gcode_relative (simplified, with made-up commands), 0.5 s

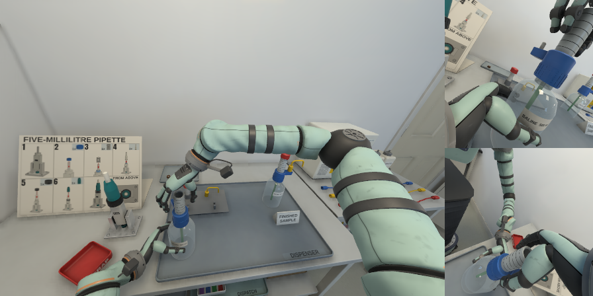R 474 -76 213, 0 0 -100, -4 100 0, 56, tips 12 5 104, 18 73 105, 3 74 105. L 474 -70 68, -10 -96 -26, -99 11 0, 75, tips 13 3 105, 17 -86 105, 4 -83 106. Base. Head -25 18. Camera 181 -40 541, 79 -40 -47, -41 -91 8

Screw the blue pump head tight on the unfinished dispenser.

T1 G91 G1 X-0.7 Y0.4 Z-23.6 A0.1 B0.1 C7.7 S45.6
T1 M100 (thumb) -0.3 6.5 -0.2
T1 M100 (index) 0.0 -5.1 0.0
T1 M100 (middle) 0.0 -4.7 0.0
T2 G91 G1 X0.0 Y0.0 Z0.0 A0.0 B0.0 C0.0 S59.9
